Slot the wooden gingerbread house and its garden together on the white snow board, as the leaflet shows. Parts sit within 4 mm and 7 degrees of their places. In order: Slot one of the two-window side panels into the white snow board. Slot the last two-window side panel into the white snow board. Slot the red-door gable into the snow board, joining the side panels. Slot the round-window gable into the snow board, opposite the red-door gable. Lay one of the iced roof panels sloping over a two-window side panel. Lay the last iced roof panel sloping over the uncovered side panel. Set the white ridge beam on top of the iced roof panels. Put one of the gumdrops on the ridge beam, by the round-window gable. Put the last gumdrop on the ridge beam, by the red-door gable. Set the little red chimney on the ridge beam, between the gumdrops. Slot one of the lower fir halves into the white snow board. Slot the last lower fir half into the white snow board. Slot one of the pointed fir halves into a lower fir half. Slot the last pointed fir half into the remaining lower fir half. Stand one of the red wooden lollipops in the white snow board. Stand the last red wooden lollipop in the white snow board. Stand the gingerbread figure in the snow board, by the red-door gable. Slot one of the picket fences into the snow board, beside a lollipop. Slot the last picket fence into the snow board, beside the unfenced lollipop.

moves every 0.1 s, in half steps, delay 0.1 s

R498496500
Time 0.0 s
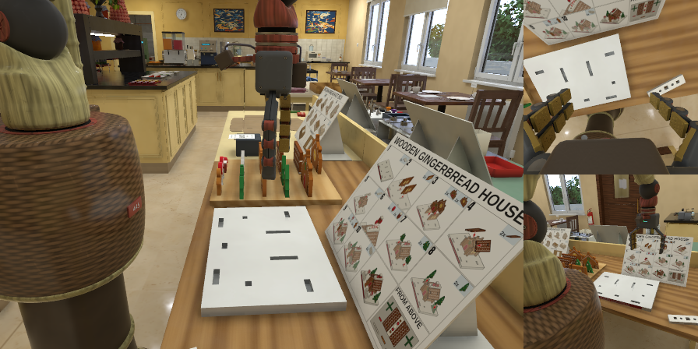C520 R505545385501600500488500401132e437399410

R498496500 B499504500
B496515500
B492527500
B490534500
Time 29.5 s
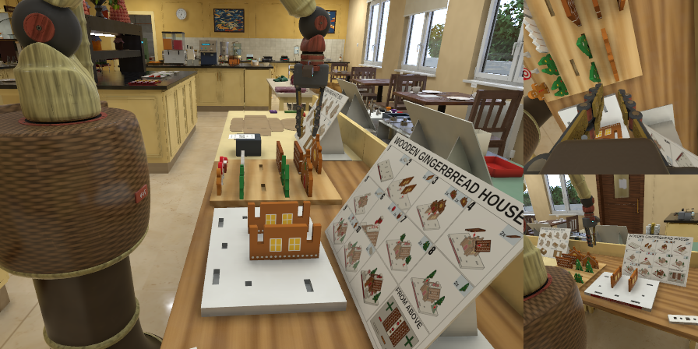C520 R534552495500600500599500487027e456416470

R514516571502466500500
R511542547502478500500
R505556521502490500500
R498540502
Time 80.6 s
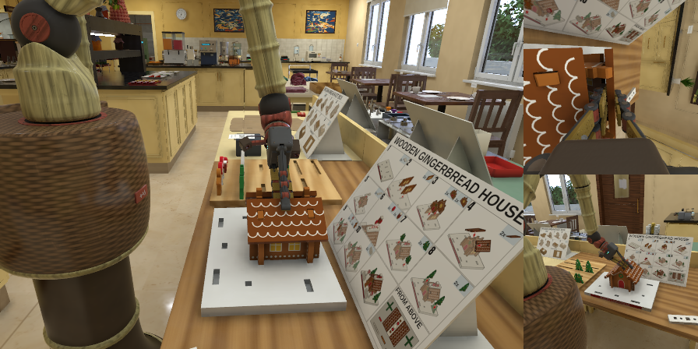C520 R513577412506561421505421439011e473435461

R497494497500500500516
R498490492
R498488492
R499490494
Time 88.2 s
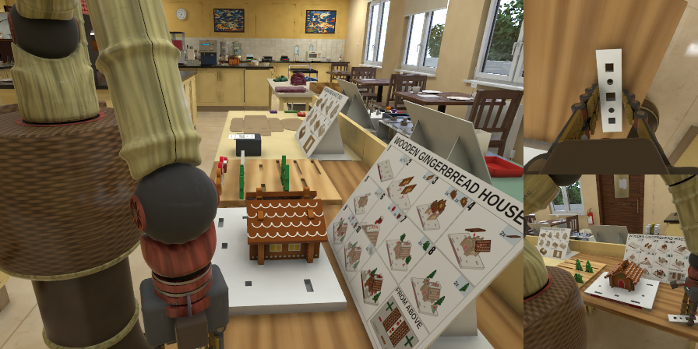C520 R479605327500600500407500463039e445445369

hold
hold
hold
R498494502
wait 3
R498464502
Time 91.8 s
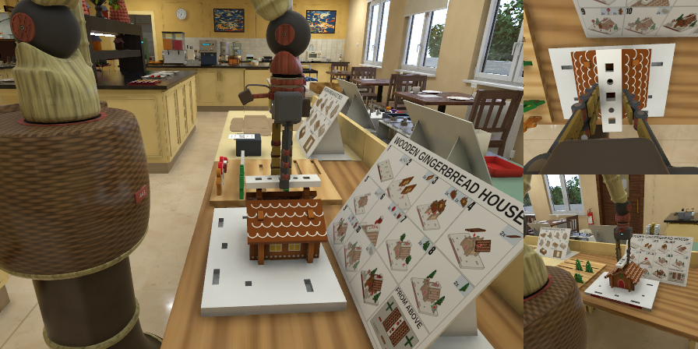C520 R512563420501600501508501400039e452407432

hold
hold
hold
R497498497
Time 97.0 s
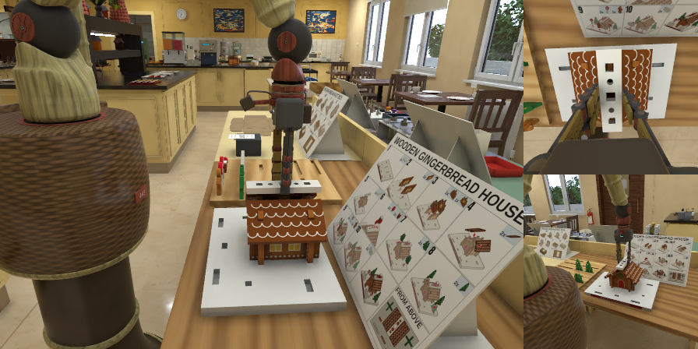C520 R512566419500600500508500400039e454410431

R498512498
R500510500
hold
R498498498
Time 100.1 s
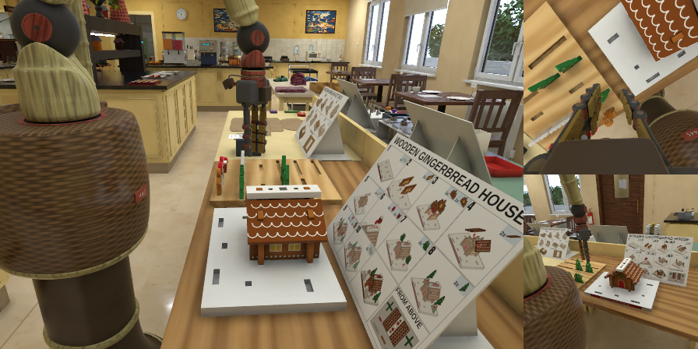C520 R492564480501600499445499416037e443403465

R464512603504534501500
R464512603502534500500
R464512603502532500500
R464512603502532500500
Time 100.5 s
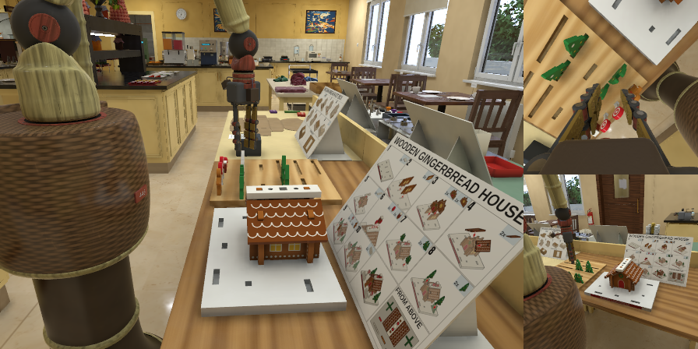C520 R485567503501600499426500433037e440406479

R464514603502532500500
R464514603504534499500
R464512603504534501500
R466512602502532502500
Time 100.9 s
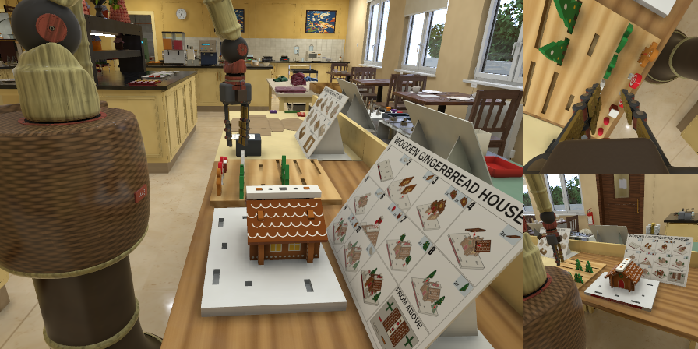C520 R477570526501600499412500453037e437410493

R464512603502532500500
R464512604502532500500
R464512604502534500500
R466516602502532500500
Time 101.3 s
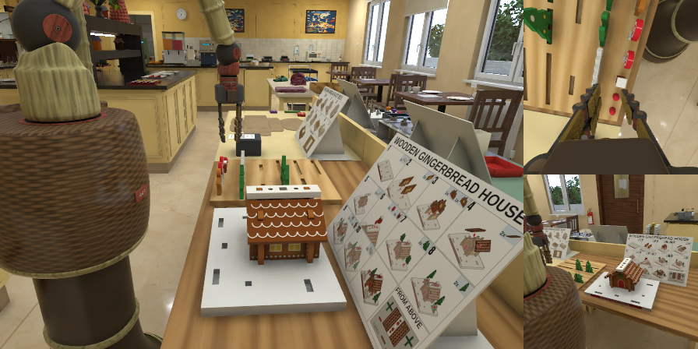C520 R470574549501600498403500476037e432416506

R467528591502530500500
R472544578504526501500
R482560549504516501500
R492564520
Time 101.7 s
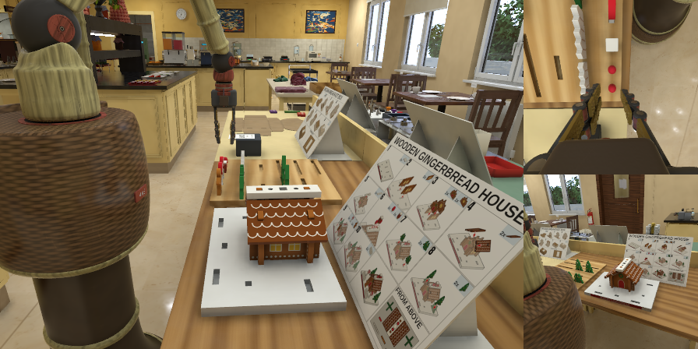C520 R464584566500600499400500494037e431426518

R497540503502502500500
R498510498
hold
hold
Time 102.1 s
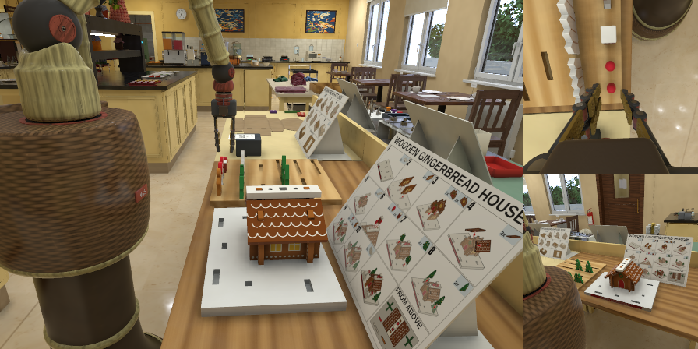C520 R464589567500600499400500496037e432430521

R498520498502500500500
R498542500
R498552498502500500500
R498544498
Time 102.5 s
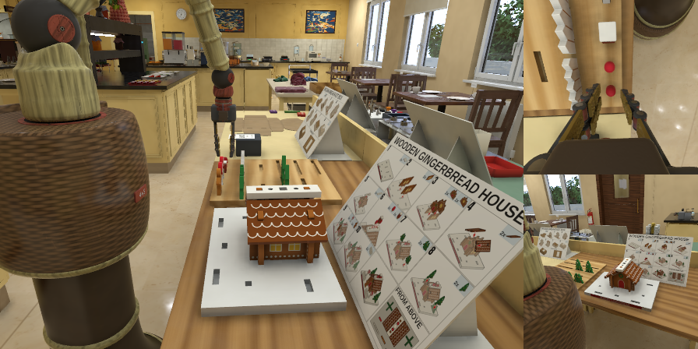C520 R464597567500600500400500495037e434436523

R495526497
R498504498
hold
R497496497500500500475
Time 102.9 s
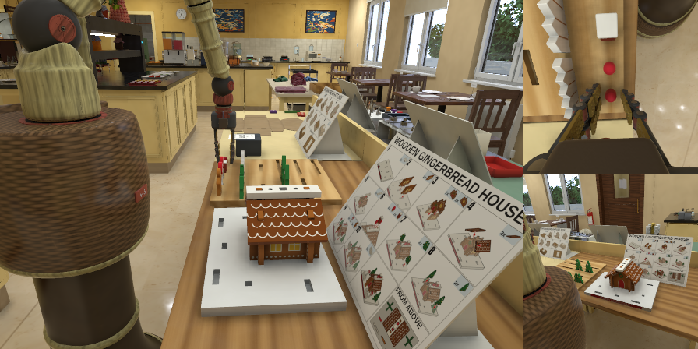C520 R464600567501600501400501495037e435438525

hold
hold
hold
hold
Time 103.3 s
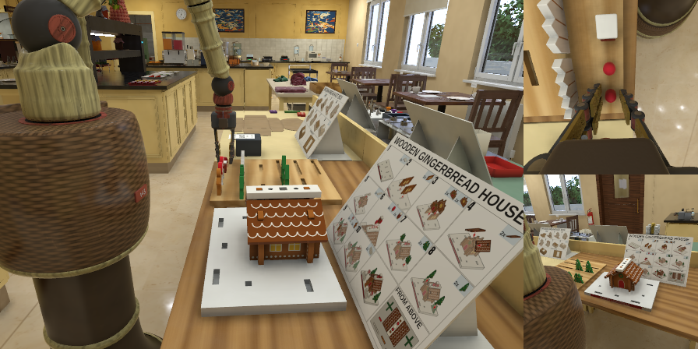C520 R464601567500600501400500495025e435439525

hold
hold
hold
hold
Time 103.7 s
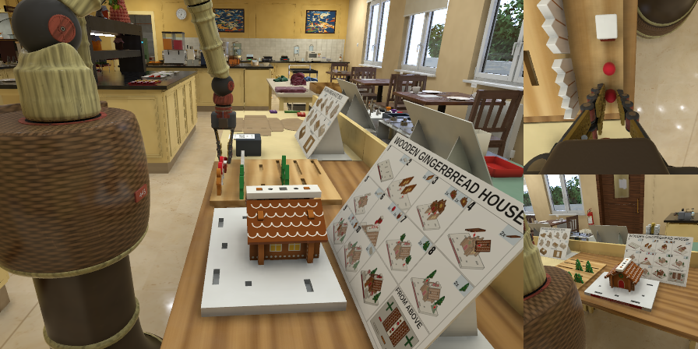C520 R464601567500600501400500495020e435438525

hold
R500462498
R501428494
R509408475
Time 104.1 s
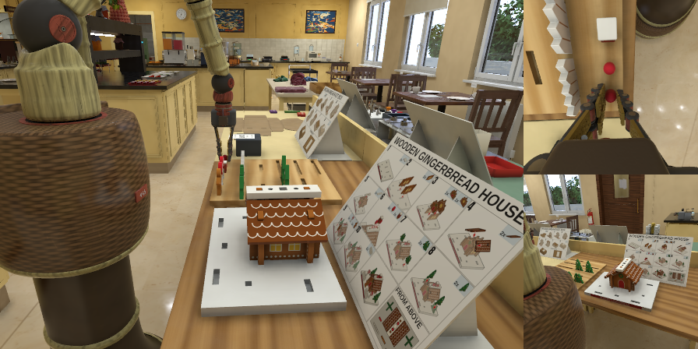C520 R464593567501600501400501495020e433433522

R515412447500498500500
R526430424
R533454409
R537468401
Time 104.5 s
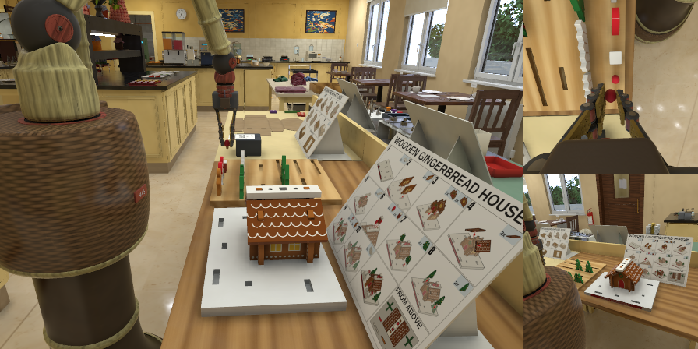C520 R469579551501600502400501495020e434419508

R537470399
R534472398
R534472398498498498500
R534470398
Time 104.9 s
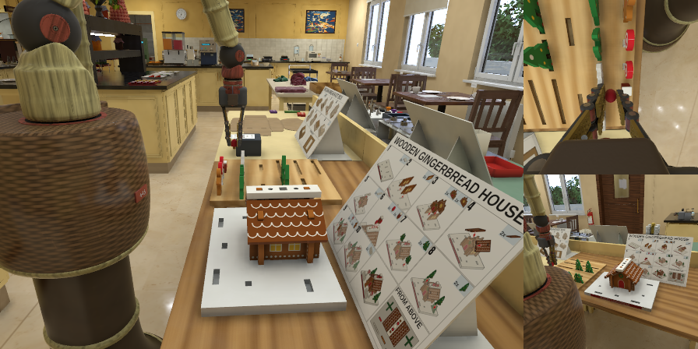C520 R478573530501600502400501494020e438412494

R536470397
R536470397
R536472397498498500500
R536472397
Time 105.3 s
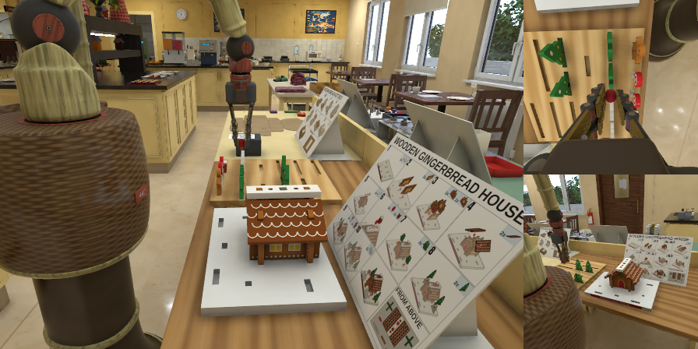C520 R486567508501600502400501493020e440407480

R536472397
R536470397
R536470397
R536470397498498498500
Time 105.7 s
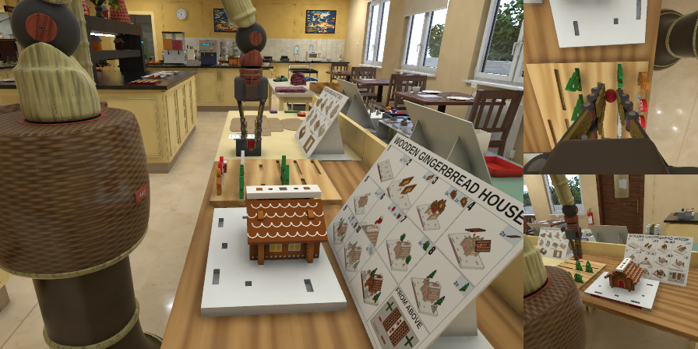C520 R494561485501600502400501493020e441403466

R536470397
R536472397
R536472397
R536472397
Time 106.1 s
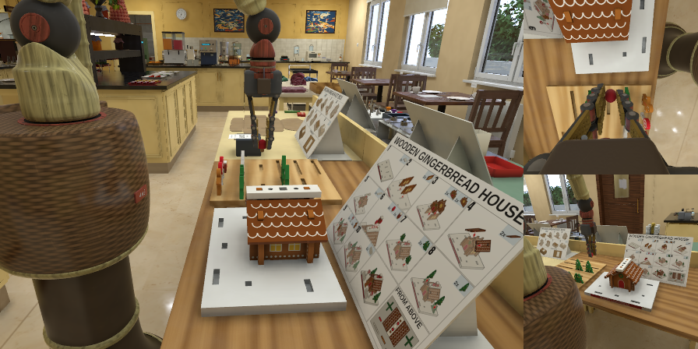C520 R503555463501600502400501492020e441401454

R536470397
R538470397498498500500
R538470397
R536472397
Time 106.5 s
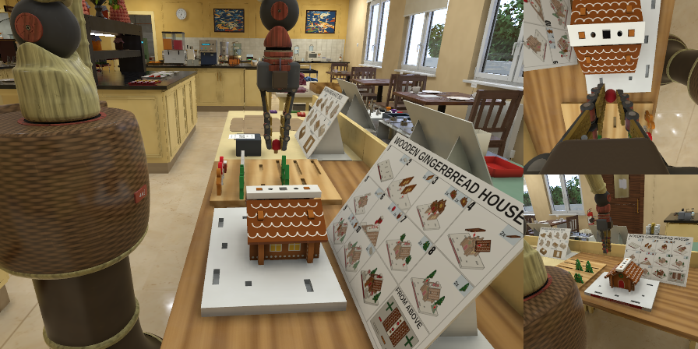C520 R511549441501600502400501491020e442400443

R537476399498498498500
R533500409
R526528424
R515552456
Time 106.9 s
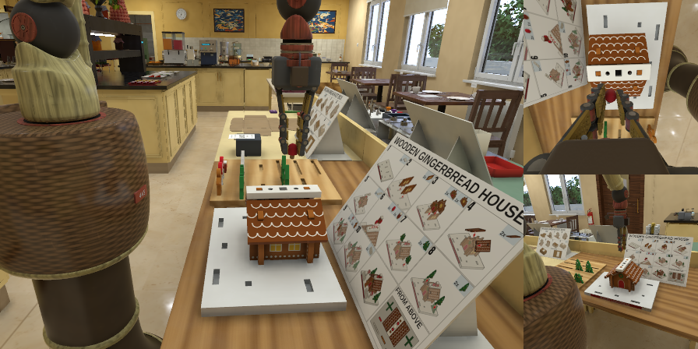C520 R518550422501600501400501491020e447404434

R504558483
R499546496
R498522500
R496508501
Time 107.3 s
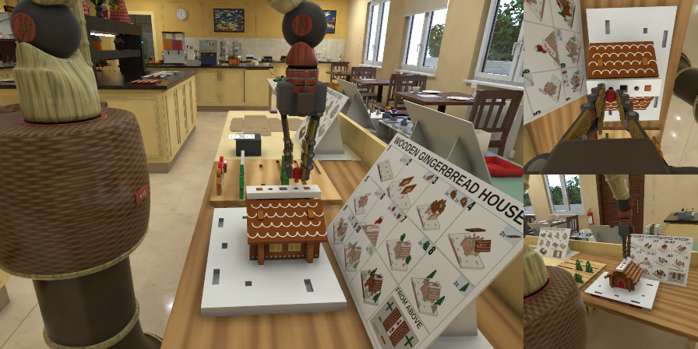C520 R519560420501600501400501491020e452409432

hold
hold
hold
R500500498498502500500
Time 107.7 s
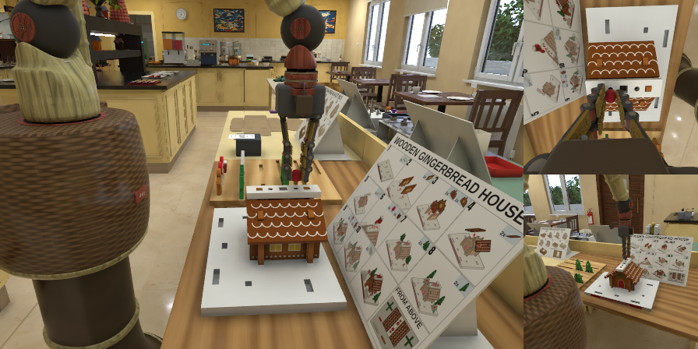C520 R519560420501600500400501490020e452410432

R498502498496502501500
R498506498
R498506498498502498500
R498508498
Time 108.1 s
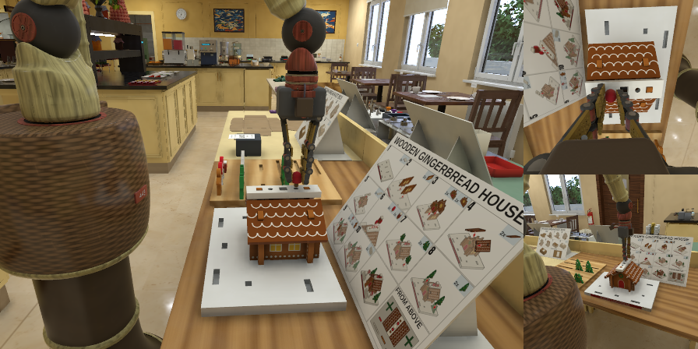C520 R519562419501600498400501492020e453411433

R496508499498500500500
hold
hold
hold
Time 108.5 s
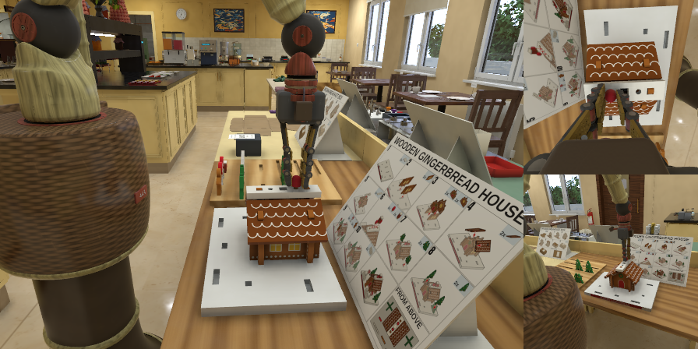C520 R519563419501600497400501492020e454412433

hold
R498506498
R498514498
hold
R500500498
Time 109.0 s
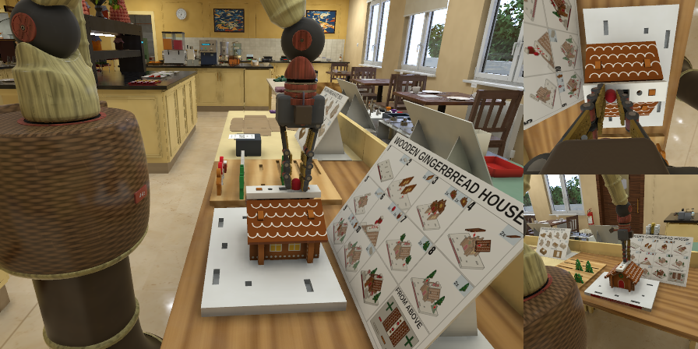C520 R519565419501600498400501492019e455413433

hold
hold
R498500498500500500517
hold
hold
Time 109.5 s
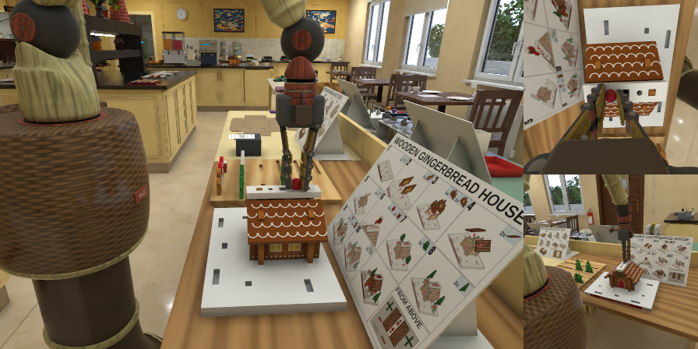C520 R519565419501600498400501492020e455413433

hold
hold
hold
hold
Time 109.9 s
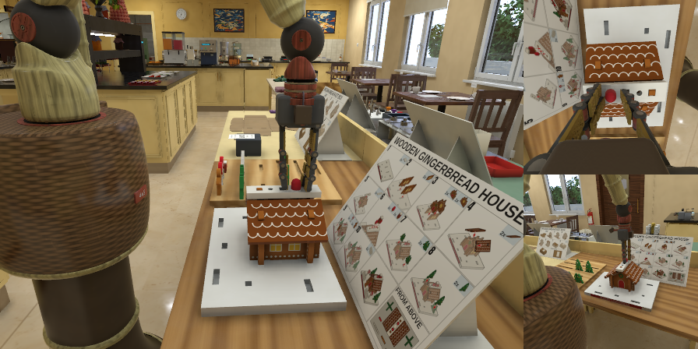C520 R519565419501600498400501492036e455413433

hold
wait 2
R497468503
R492440512
R482436539
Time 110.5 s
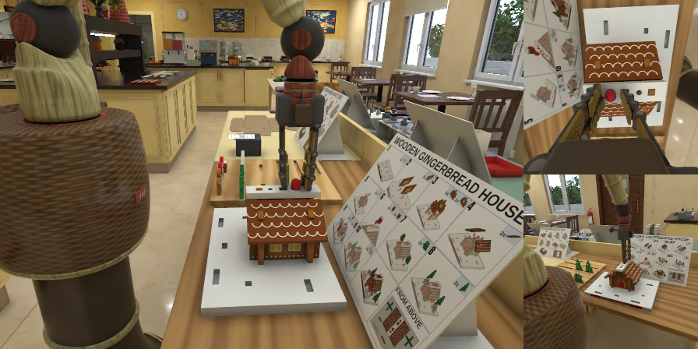C520 R519561420501600497400501492037e451409434

R466456569
R461482589
R460504595502502502500
R460514595
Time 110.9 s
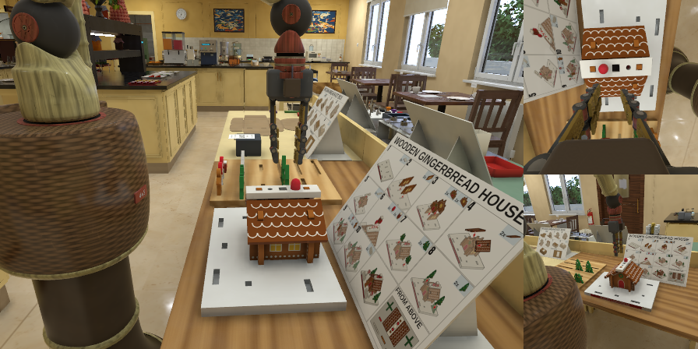C520 R512554436501600497400501492037e445403443

R460514595
R458514594
R458512594
R458514596
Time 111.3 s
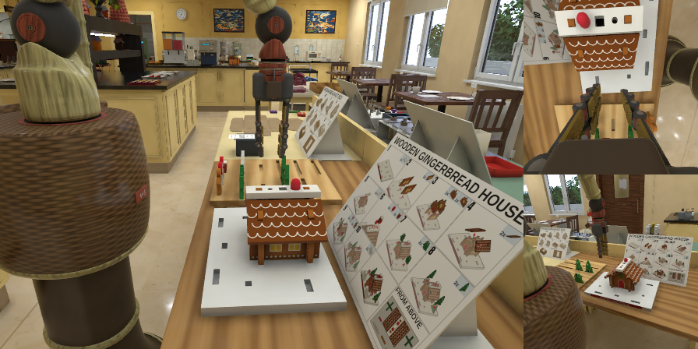C520 R504558457501600498400501493037e443403454

R458514596
R460514595
R460512595
R458512596
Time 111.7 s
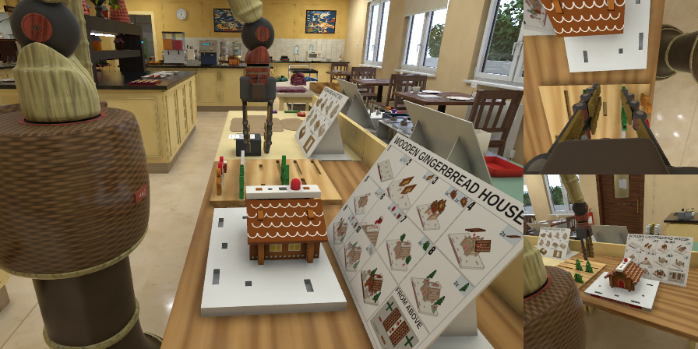C520 R495562479501600498400501493037e440404465

R458514594504502499500
R460514595
R460512595502502502500
R460512595
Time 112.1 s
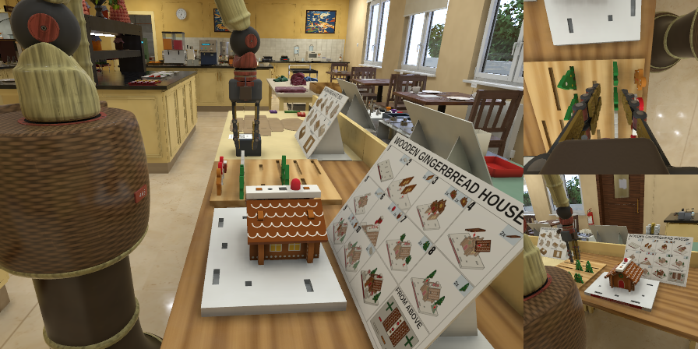C520 R486565500501600498400501494037e438406478

R458514596
R460514597
R460514595
R460514595
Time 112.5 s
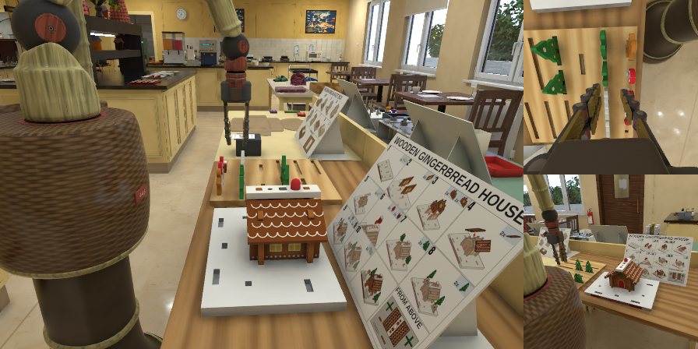C520 R478569521501600498400500494037e435410490

R460512595504502501500
R460514595
R461520593
R467538581
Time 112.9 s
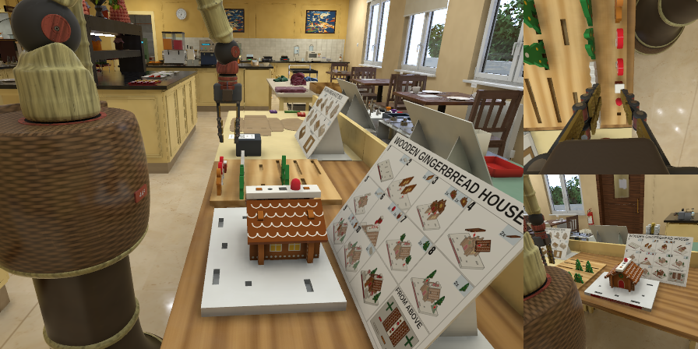C520 R469573542500600499400500495037e431415503

R473556563
R484568536
R493564514504500499500
R496538501
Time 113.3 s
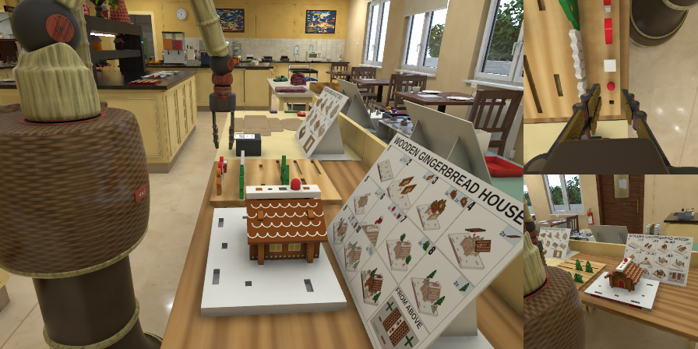C520 R464586554500600499400500495037e433426513

R498510498
hold
hold
R500520500
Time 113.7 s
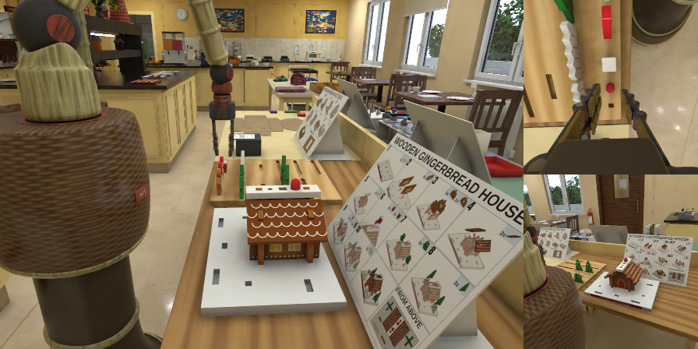C520 R464589554500600500400500495037e433427514

R502540500
R500550498502502500500
R500542498
R497524497
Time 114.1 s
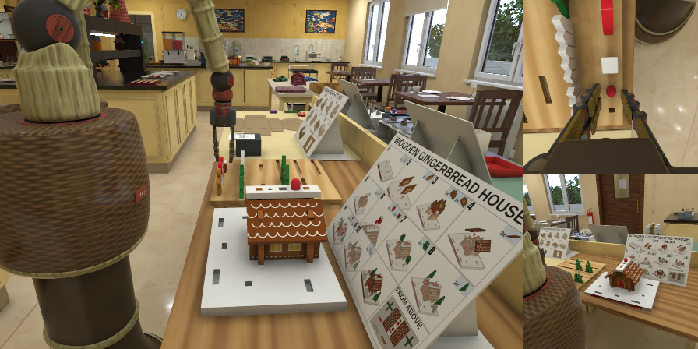C520 R464598554500600501400500496037e436435517

hold
hold
R498496498500500498475
hold
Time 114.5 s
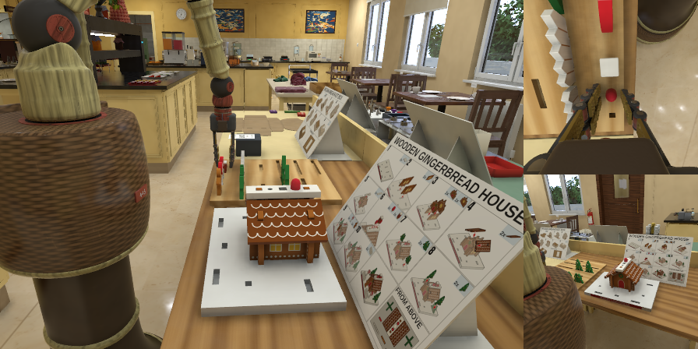C520 R464600554501600501400501496037e436436518

hold
hold
hold
hold
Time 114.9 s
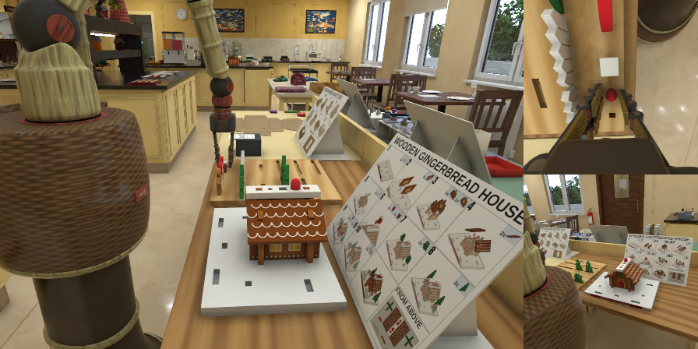C520 R465600554501600501400501496022e436436518

hold
hold
hold
hold
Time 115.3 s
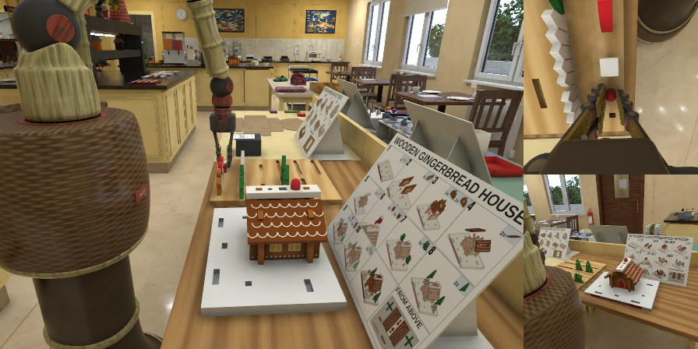C520 R464600554501600501400501496019e436436518

R497462497
R499428494
R503404479
R509402457
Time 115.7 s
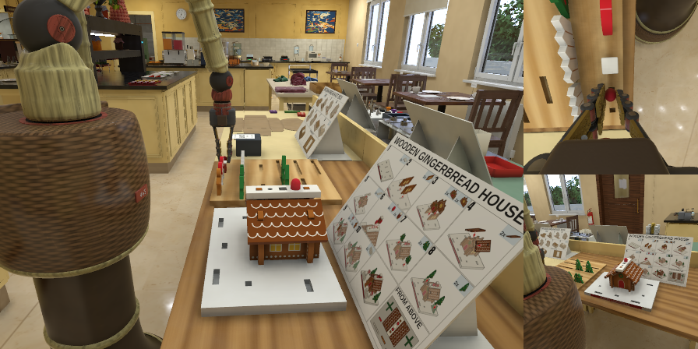C520 R465591554501600501400502496019e433426512

R518416436500498502500
R524436417
R527454404
R530464397
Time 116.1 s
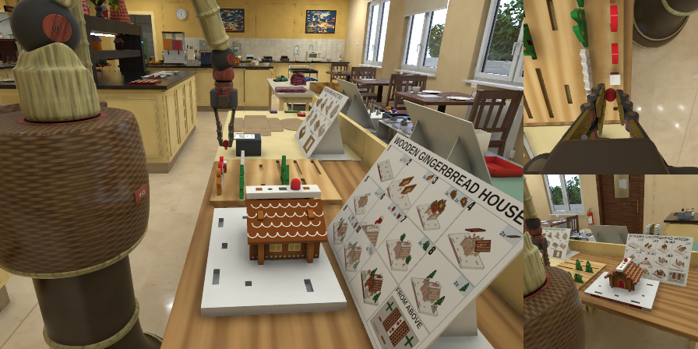C520 R469574539501600502400501495019e432413497

R530470395
R528470395
R527470393
R527470393496498499500
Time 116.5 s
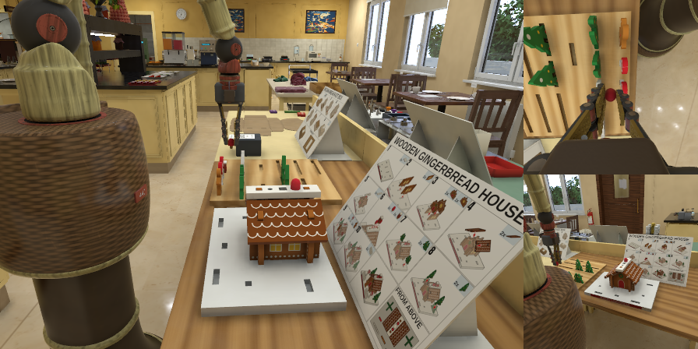C520 R476568516501600502400501495019e434406482

R530470395
R530470395
R528470395
R528470395498498500500
